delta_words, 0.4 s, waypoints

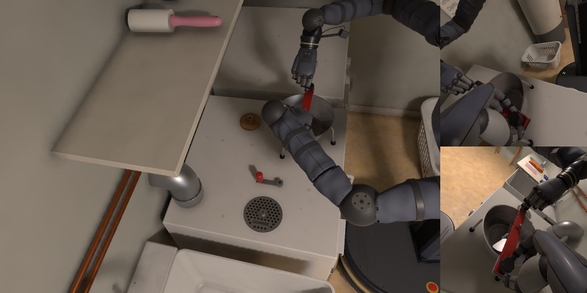R 194 900 875, 0 100 0, -33 0 -95, 14, tips 15 24 124, 16 61 125, 7 45 63, -10 43 56, -22 42 51. L 139 900 660, 0 100 0, -72 0 -69, 15, tips 14 -26 124, 15 -66 125, 7 -45 63, -10 -43 56, -22 -42 51. Base. Camera 1915, -11 81 58, 99 13 0

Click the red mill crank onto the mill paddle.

R left 4 up 32 away 6 tipnear 4 cw 7 tipright 2 open 14t500492500i499515500m500499507r500498506l500498505 L left 2 up 37 near 3 tipaway 1 ccw 7 tipright 3 open 6t501505500i500496500m500501507r500502506l501502504 B500500500
